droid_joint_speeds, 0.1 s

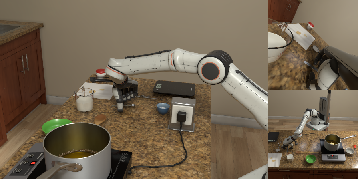R joints -26 51 57 -64 77 59, 805 216 -2, -2 -10 -100, 77 -64 5, 19, tips 23 38 154, 24 95 156, 9 62 105, -14 57 94, -30 55 85. Torso joints 469. Camera -383 919 696, 77 -50 -40, -54 -84 2

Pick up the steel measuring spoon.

[0.00, 0.00, 0.00, 0.00, 0.00, 0.00, 0.86, 0.012, 0.007, 0.002, 0.000, 0.000, 0.000, 0.000, 0.000, 0.000, 0.000, 0.000, 0.000, 0.000, 0.000, 0.000, 0.000]
